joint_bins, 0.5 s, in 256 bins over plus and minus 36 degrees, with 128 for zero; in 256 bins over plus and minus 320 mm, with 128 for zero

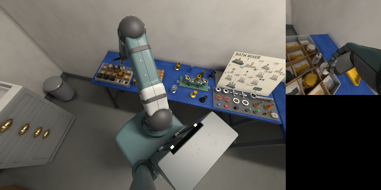R joints 16 49 100 -6 13, 660 -153 118, 7 12 -99, 89 -45 0, 22, tips 15 28 124, 21 65 125, 4 64 125. Torso joints 703. Base. Head -38 62. Camera -9 133 856, 37 -29 -88, -62 -79 0

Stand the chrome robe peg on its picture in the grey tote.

128 149 121 114 128 19 128 128 128 128 128 128 128 128 128 128 128 128 128 128 128
